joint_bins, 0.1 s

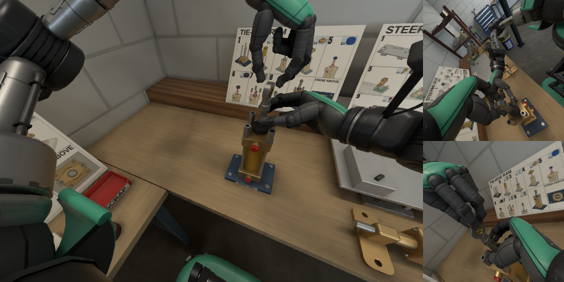R joints 94 59 -83 133 50 -27 117, 442 44 1066, -8 92 -38, 100 10 1, 27, tips 15 26 124, 24 68 125, 6 67 125, -10 40 66, -21 39 59. L joints 124 42 -84 95 131 -79 -34, 442 49 1148, 1 0 -100, 5 100 0, 20, tips 15 -29 124, 24 -64 126, 6 -64 125, -10 -40 62, -21 -39 57. Torso joints 206. Base. Head 24 36. Camera 154 35 1256, 63 33 -71, 40 -91 -7

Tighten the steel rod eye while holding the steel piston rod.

127 128 128 128 128 128 128 71 128 128 128 128 128 128 128 128 128 128 128 128 128 128 128 141 133 118 143 108 139 178 53 128 128 128 128 128 128 128 128 128 128 128 128 128 128 128 129 128 128 128 128 128
